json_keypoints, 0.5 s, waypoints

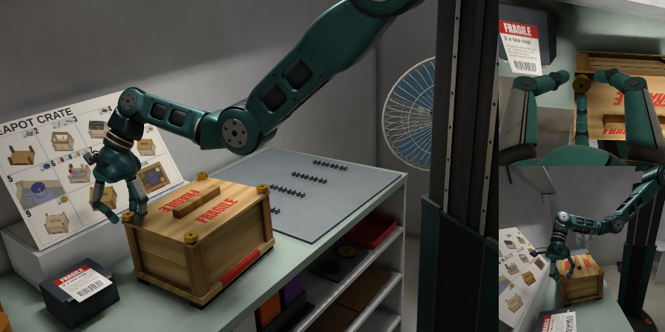R 501 -368 178, -1 -1 -100, -99 -17 1, 43, tips 0 -30 152, 26 15 153, -26 15 152. Base. Camera 453 574 619, -23 -90 -37, -95 29 -11
{"arm": {"points": [501.5, -367.5, 298.3, 531.8, -362.9, 178.0, 469.3, -373.5, 178.6], "thumb": [0.0, -29.8, 152.0], "index": [25.6, 14.8, 152.6], "middle": [-26.5, 15.3, 152.3]}, "base": [0.0, 0.0, 0.000]}

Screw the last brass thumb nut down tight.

{"arm": {"points": [501.8, -368.4, 298.3, 521.6, -344.7, 178.1, 480.8, -393.0, 178.5], "thumb": [0.0, -29.5, 152.2], "index": [25.2, 14.5, 152.0], "middle": [-27.0, 15.5, 152.2]}, "base": [0.0, 0.0, 0.001]}
